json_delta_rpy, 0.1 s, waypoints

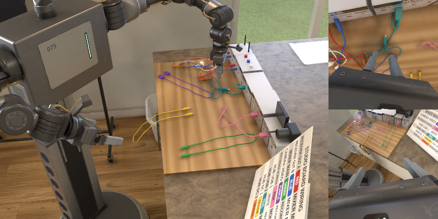R 432 -143 358, 5 75 -66, 100 -6 0, 110. L 339 639 110, 3 1 -100, 37 -93 0, 33. Base. Camera 1078 -603 1028, -52 59 -62, 77 63 -6

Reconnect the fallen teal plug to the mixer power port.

{"right": {"position": {"x": 0.4, "y": 0.2, "z": -0.1}, "rotation": {"roll": 0.1, "pitch": 0.1, "yaw": -0.6}}, "left": {"position": {"x": 1.5, "y": -2.9, "z": -12.5}, "rotation": {"roll": -2.7, "pitch": 2.5, "yaw": 8.6}}, "base": {"forward": 0.9, "left": 0.1, "turn_left": 0.0}}
